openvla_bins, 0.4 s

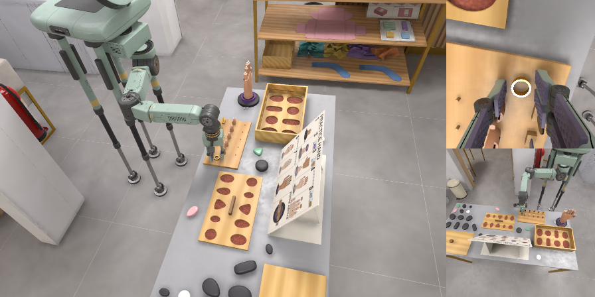R -28 33 1427, 10 65 75, -99 0 13, 35. Base. Camera 1125, -10 -65 -75

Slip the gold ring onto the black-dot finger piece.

128 128 128 128 127 127 39 128 128 128
